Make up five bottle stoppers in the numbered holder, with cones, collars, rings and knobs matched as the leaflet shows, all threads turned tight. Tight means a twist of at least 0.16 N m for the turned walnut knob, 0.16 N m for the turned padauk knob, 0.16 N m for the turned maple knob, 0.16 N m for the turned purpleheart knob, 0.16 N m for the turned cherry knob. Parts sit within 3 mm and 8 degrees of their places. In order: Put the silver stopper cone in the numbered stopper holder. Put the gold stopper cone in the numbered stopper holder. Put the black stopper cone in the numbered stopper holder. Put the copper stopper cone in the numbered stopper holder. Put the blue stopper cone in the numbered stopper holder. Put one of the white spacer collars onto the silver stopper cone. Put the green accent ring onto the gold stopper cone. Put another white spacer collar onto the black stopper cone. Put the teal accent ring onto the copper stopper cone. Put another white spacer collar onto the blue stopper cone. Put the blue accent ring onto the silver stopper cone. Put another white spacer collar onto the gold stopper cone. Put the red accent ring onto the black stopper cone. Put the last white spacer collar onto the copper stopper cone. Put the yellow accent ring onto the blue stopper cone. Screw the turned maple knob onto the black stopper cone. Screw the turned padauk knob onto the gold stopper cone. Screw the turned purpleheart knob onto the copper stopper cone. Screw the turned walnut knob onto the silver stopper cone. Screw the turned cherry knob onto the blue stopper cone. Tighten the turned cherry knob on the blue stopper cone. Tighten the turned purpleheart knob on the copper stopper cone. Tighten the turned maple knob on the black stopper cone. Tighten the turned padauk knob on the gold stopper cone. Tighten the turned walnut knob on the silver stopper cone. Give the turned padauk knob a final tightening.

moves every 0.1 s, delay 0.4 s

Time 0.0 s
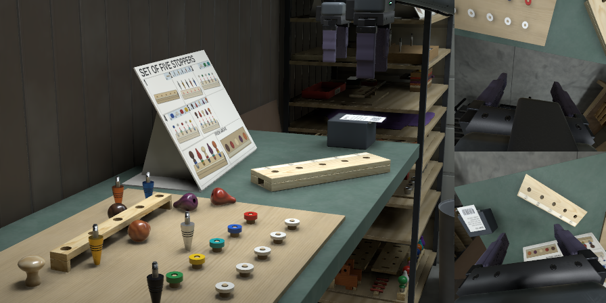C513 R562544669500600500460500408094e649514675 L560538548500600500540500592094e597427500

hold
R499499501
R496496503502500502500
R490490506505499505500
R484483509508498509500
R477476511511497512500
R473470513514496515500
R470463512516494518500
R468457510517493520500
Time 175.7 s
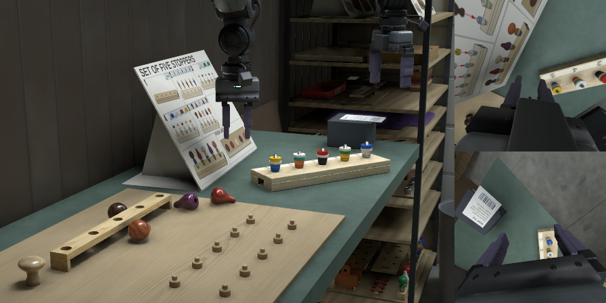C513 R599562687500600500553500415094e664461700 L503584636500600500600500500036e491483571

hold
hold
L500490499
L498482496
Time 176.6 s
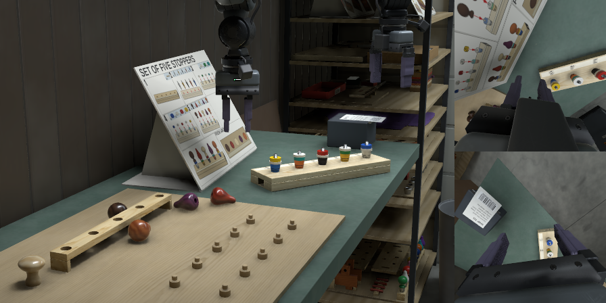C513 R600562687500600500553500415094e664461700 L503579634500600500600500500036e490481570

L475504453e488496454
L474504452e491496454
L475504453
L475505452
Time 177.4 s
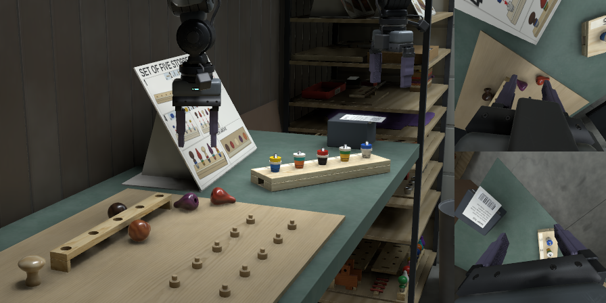C513 R600562687500600500553500415094e665461700 L482580595500600500600500500054e477476533

L475503453
L475504453
L475504452
L475504453
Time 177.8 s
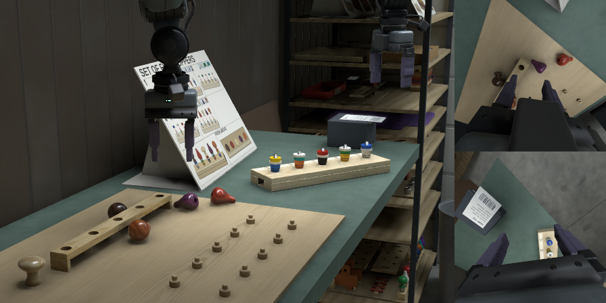C513 R600562687500600500553500415094e665461700 L470582574500600500600500500054e478475513

L475504453
L475504453
L475504452
L475504453500500500500e508496485
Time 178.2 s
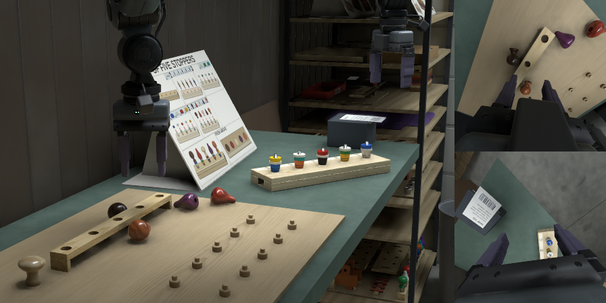C513 R600562687500600500553500415094e665461700 L459584552500600500600500500054e482474497

L475504453
L474503453
L476504452
L475504454
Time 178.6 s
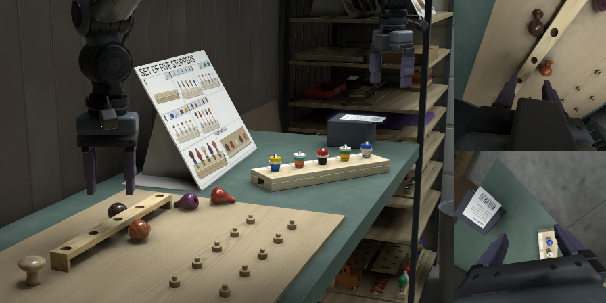C513 R600562687500600500553500415094e664461700 L448586531500600500600500500054e487474486

L475504454
L477503458
L481505464
L488510477
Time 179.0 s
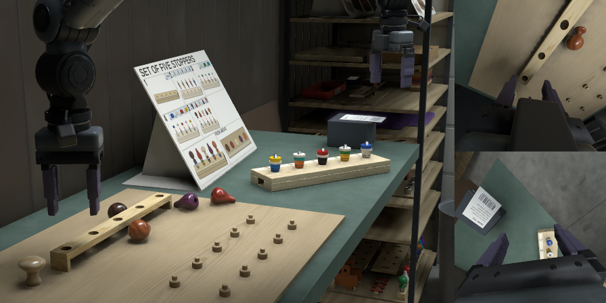C513 R600562687500600500553500415094e664461700 L436587510500600500600500500054e489474482

L495513489
L498509497
hold
hold
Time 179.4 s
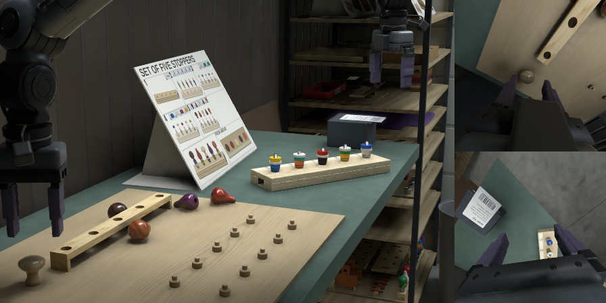C513 R600562687500600500553500415094e664461700 L427589493500600500600500500054e488476484

hold
hold
L500500500
hold
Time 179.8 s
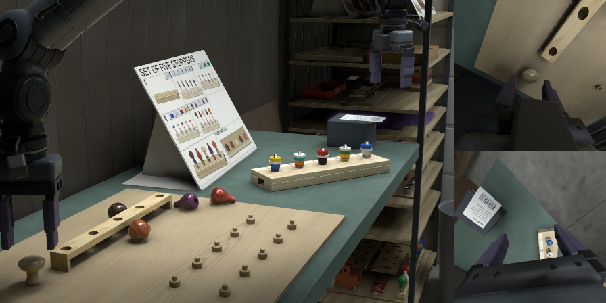C513 R600562687500600500553500415094e664461700 L426592491500600500600500500054e487478487

L501500499
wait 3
L499509501
L499518502
L500521502
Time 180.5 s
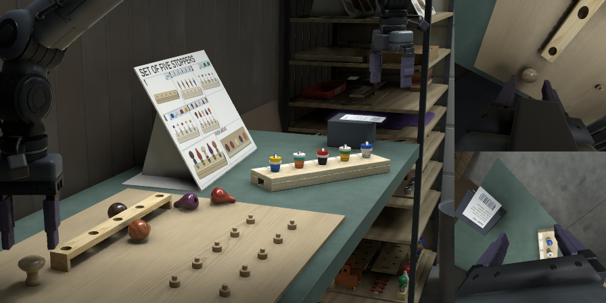C513 R600562687500600500553500415094e664461700 L426592491500600500600500500054e487478486

L500517500
L500510499
L499503500500500500500
hold
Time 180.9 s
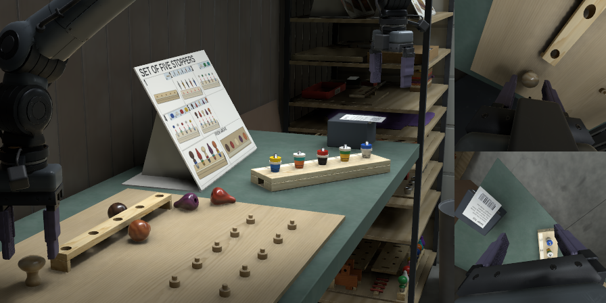C513 R600562687500600500553500415094e664461700 L426599492500600500600500500054e486482490

L500499500500500500460
L501500499500500500460
L500500499500500500460
hold
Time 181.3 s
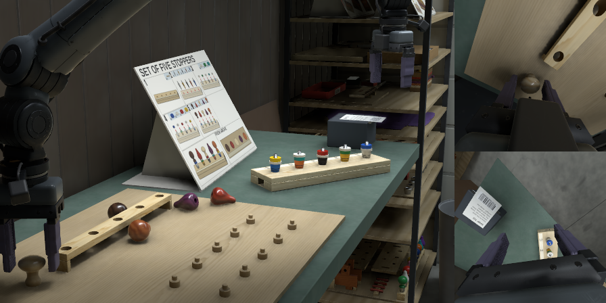C513 R600562687500600500553500415094e664461700 L426601492500600500600500500054e486484492

hold
hold
hold
L500500501500500500460
L500500500500500500461
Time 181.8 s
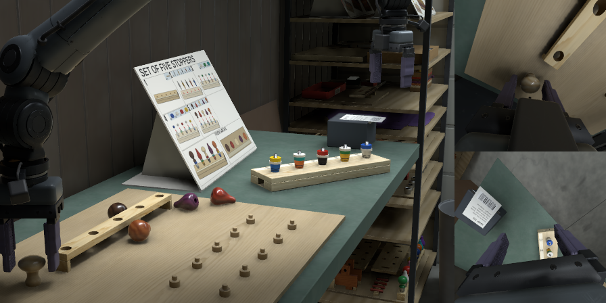C513 R600562687500600500553500415094e664461700 L426601492500600500600500500054e486484492

L500500500
hold
hold
hold
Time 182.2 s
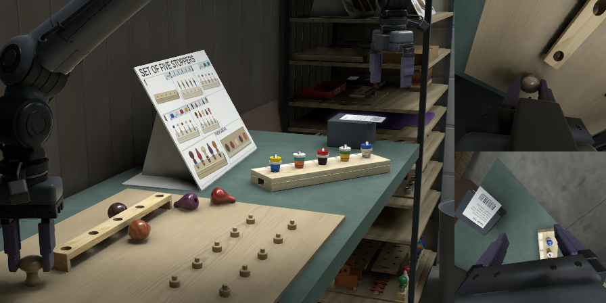C513 R600562687500600500553500415094e664461700 L426601492500600500600500500038e486484492

hold
L500490500
L501479502e502482489
L507471509500499500500
L515470518500498500500
L524479528500497499500
L531489537500496499500
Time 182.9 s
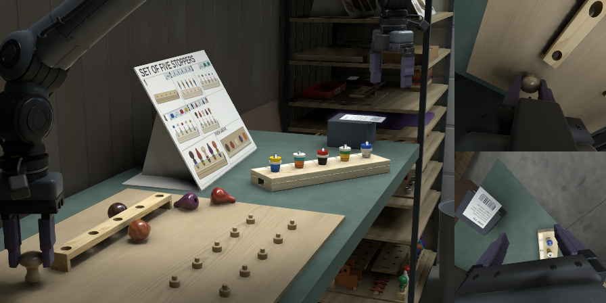C513 R600562687500600500553500415094e664461700 L426598492500600500600500500038e486483491

L534495542500495499500
L534497542500495500500
L534497542501495500500
L535497541501495499500
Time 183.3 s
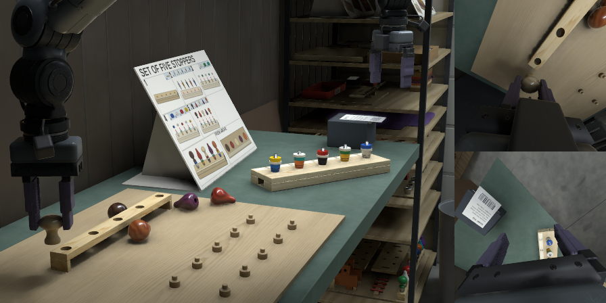C513 R600562687500600500553500415094e664461700 L434587501500600500600500504038e490474481

L534496541500495499500
L534496542500496500500e493498509
L535497541500496500500e491498513
L534497541500495499500
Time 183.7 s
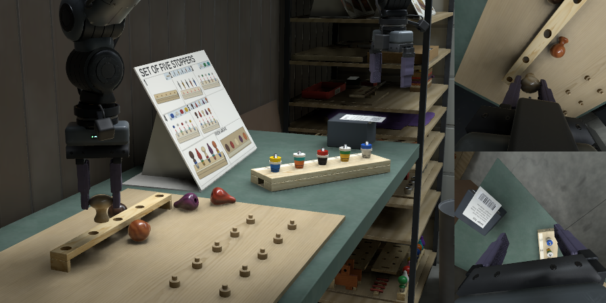C513 R600562687500600500553500415094e664461700 L450586520500600500599500512038e492473477

L534497541500495499500
L534496542500495500500
L534496541500495500500
L534497541501496500500e486502533
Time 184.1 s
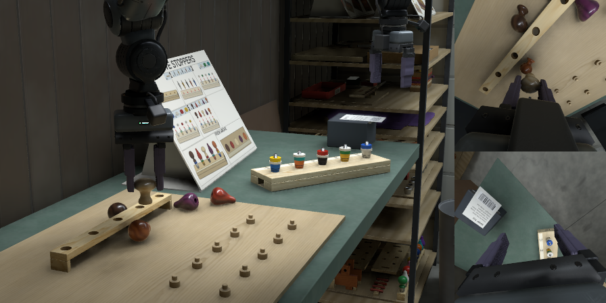C513 R600562687500600500553500415094e664461700 L465584538500600500598500519038e490473481

L534497541500496499500
L534496541500495499500
L535496542500495500500
L534497541500495500500
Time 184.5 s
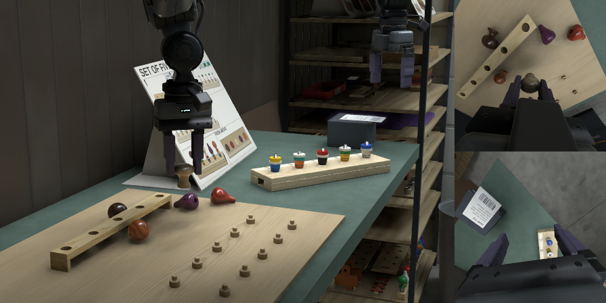C513 R600562687500600500553500415094e664461700 L480583557500600500596500526038e484475492

L533497541500495500500e494505549
L534496541500495500500e497504551
L534496542500496500500e501505553
L535497541500496499500e505505553
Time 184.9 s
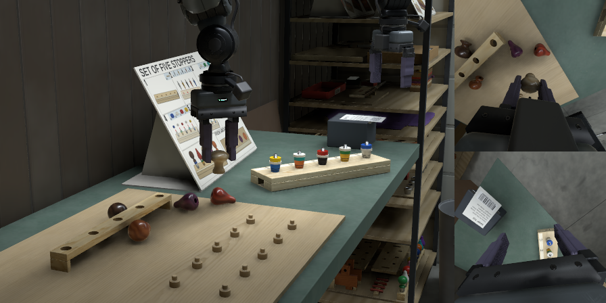C513 R600562687500600500553500415094e664461700 L496581575500600500594500533038e478477510

L534496541500495499500
L534496541501495500500
L534497541501495500500
L534497541500495500500e520501552
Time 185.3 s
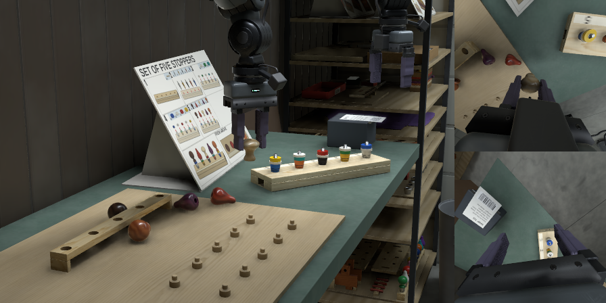C513 R600562687500600500553500415094e664461700 L511580593500600500592500540038e477479533

L534496542500496500500e523492553
L533496542500496500500e526494549
L534496541500495500500e529498545
L534496540501495500500
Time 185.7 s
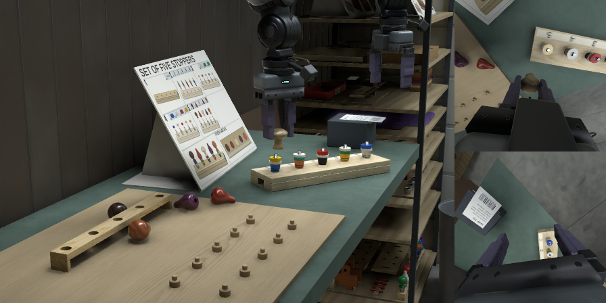C513 R600562687500600500553500415094e664461700 L527578611501600500588499547038e483482555

L531496537501497500500
L526498532500498500500
L518504522500498500500
L509509511500498500500
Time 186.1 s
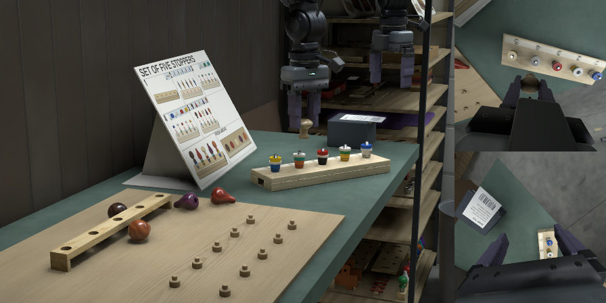C513 R600562687500600500553500415094e664461700 L542576630500600500585500553038e495480578

L503507503501498500500
hold
L499500500500500500500
hold
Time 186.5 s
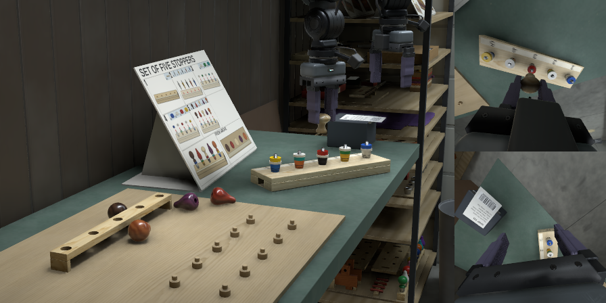C513 R600562687500600500553500415094e664461700 L552577642500600500583500556038e507482590

hold
L501508500
L502515500
L502515500
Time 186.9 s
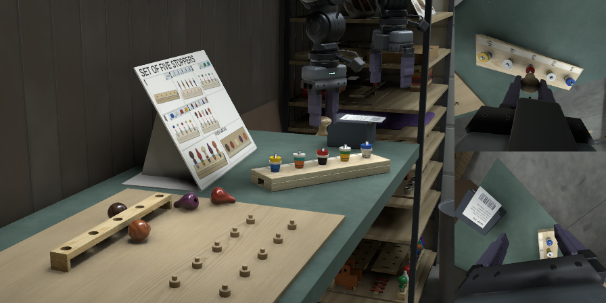C513 R600562687500600500553500415094e664461700 L552578642500600500582500557038e508484591

L500512500500500501500
L500511500
L501509500e502503500
L500505500e501499501
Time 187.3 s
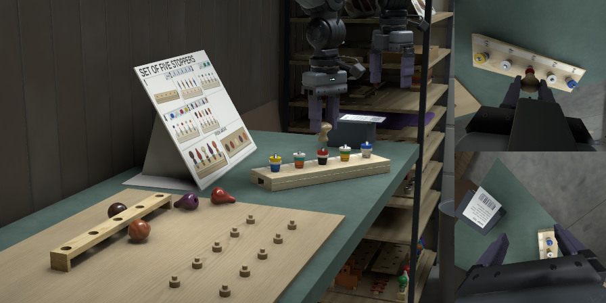C513 R600562687500600500553500415094e664461700 L553582642500600500582500557038e508486591

hold
hold
hold
L500502499500522500500
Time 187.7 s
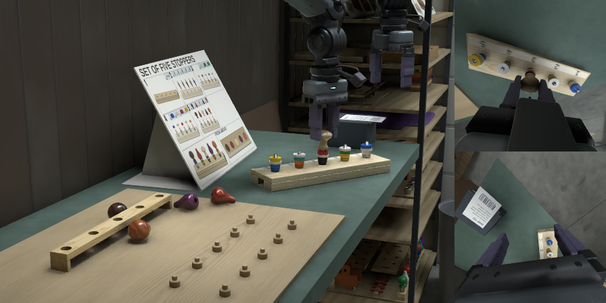C513 R600562687500600500553500415094e664461700 L553586642499600500582500557038e510488591

L500502499500543500500
L500502499500550500500e503485506
L500502499500551500500
L499502499500552500500e505483508
L499502499500552500500
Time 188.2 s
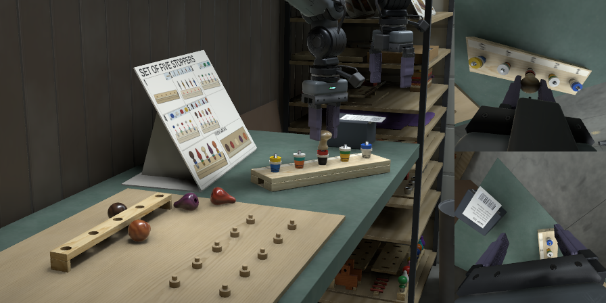C513 R600562687500600500553500415094e664461700 L553586642499600500589500546038e510486592

L499502499500551500500
L499502499500552501500e510482510
L499502499500552501500e508486507
L499502499500551501500e503496502
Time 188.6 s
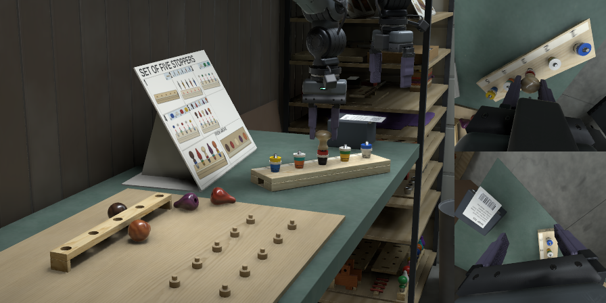C513 R600562687500600500553500415094e664461700 L553586642500600500596500470038e511479594

L499502499500552501500e502501502
L499502500500552501500e501500500
L499502500500552500500e500501500
L499502500500551500500e499502499
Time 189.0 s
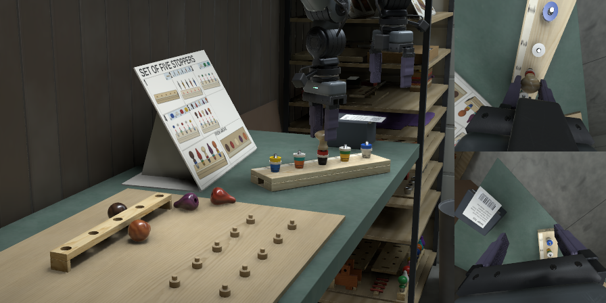C513 R600562687500600500553500415094e664461700 L553586642500600500547500412038e514472597

L499502500500551500500e499503499
L499502500500552500500e501500501
L499502500500552500500e501500501
L499502500500552500500e499503499
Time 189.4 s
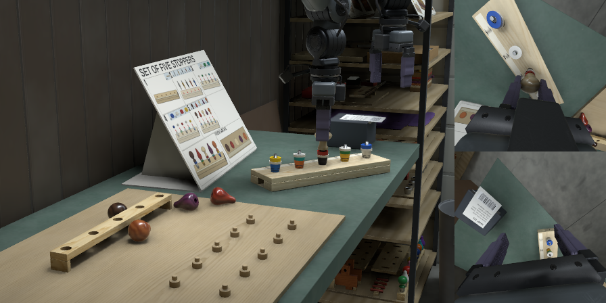C513 R600562687500600500553500415094e664461700 L553586642500600500471500404038e514472597

L499502500500551500500e499504499
L499502500500551500500e501501501
L499502500500551500500e501501501
L499502500500552500500e500503500
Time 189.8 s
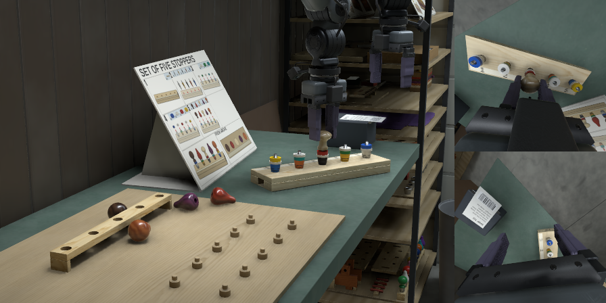C513 R600562687500600500553500415094e664461700 L552586642500600500412500453038e514472597

L500502500501552500500e501498501
L500502500501551500500e501501502
L500502500500551501500e500503499
L500502500500552501500e500503499
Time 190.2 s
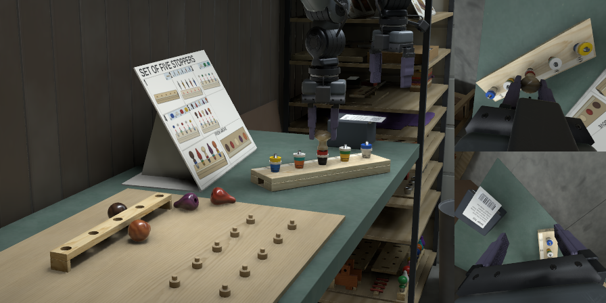C513 R600562687500600500553500415094e664461700 L553587642500600500404500529038e514472597

L500502500500552500500e501501501
L500502500500551500500
L500502500500551500500
L500502500500551500500
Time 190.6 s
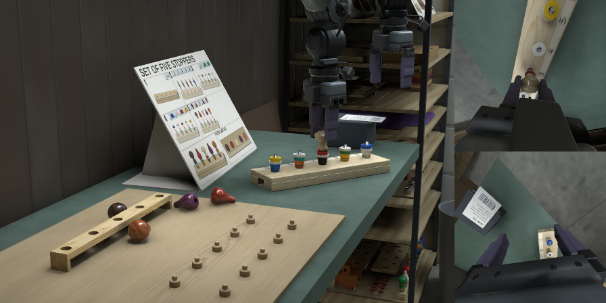C513 R600562687500600500553500415094e664461700 L553587642500600500453500588038e515472597

L500502500500546500500
L501502500500541500500e515484508
L501502500500533500500e526474512
L500502499500518500500
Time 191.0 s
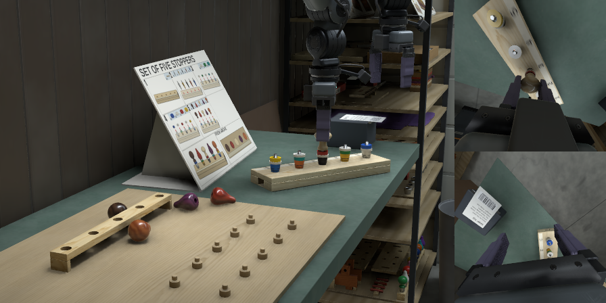C513 R600562687500600500553500415094e664461700 L553587642500600500528500596038e517469599

hold
hold
hold
L500501499
